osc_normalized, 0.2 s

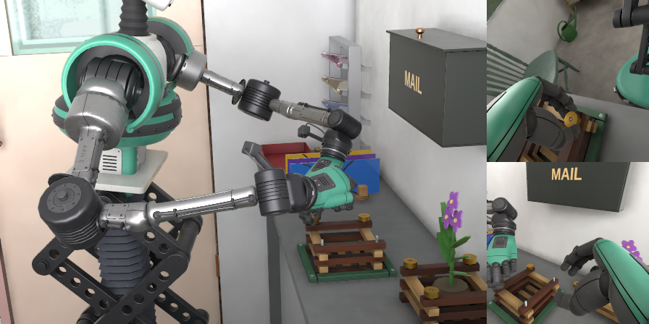R 454 -297 212, 7 70 -71, 84 34 43, 32, tips 15 23 125, 24 71 126, 6 70 125, -10 40 66, -22 39 59. L 434 -65 87, 0 0 -100, 59 80 0, 17, tips 16 -30 124, 24 -63 126, 6 -62 125, -10 -43 56, -22 -42 51. Base. Camera 402 -1432 641, -8 95 -29, 100 8 -4

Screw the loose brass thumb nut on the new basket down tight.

[0.000, 0.000, 0.000, 0.000, 0.000, 0.000, 0.32, 0.000, 0.000, 0.000, 0.000, 0.000, 0.000, 0.000, 0.000, 0.000, 0.000, 0.000, 0.000, 0.000, 0.000, 0.000, -0.004, -0.002, -0.005, -0.001, 0.001, 0.015, 0.95, 0.006, 0.075, 0.025, 0.009, -0.043, 0.013, 0.000, -0.037, 0.013, 0.000, 0.000, 0.000, 0.000, 0.000, 0.000, 0.000, 0.000, 0.000]
